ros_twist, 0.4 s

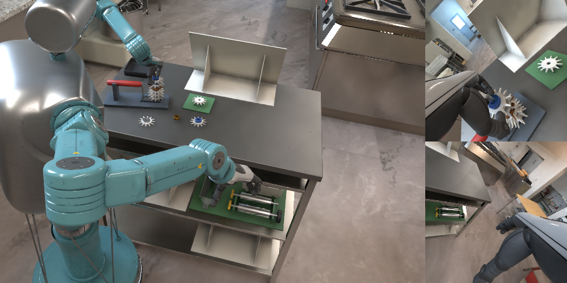R 386 -442 197, 0 0 -100, 100 0 0, 96, tips 15 -12 123, 21 106 124, 4 106 125. L 443 280 113, 3 -3 -100, -66 -75 0, 24, tips 16 -20 107, 16 -74 107, 6 -44 66. Base. Camera 2 -919 904, 40 64 -66, 88 -46 9

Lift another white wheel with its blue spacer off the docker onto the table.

right_twist: {linear: {x: 0.000, y: 0.000, z: 0.000}, angular: {x: 0.00, y: 0.00, z: 0.00}}
right_gripper: {position: 0.096}
right_thumb: {thumb_x: 0.000, thumb_y: 0.000, thumb_z: 0.000}
right_index: {index_x: 0.000, index_y: 0.000, index_z: 0.000}
right_middle: {middle_x: 0.000, middle_y: 0.000, middle_z: 0.000}
left_twist: {linear: {x: -0.001, y: 0.000, z: 0.054}, angular: {x: 0.00, y: 0.00, z: 0.00}}
left_gripper: {position: 0.010}
left_thumb: {thumb_x: 0.000, thumb_y: 0.000, thumb_z: 0.000}
left_index: {index_x: 0.000, index_y: 0.000, index_z: 0.000}
left_middle: {middle_x: 0.000, middle_y: 0.000, middle_z: -0.006}
cmd_vel: {linear: {x: 0.000, y: 0.000}, angular: {z: 0.000}}
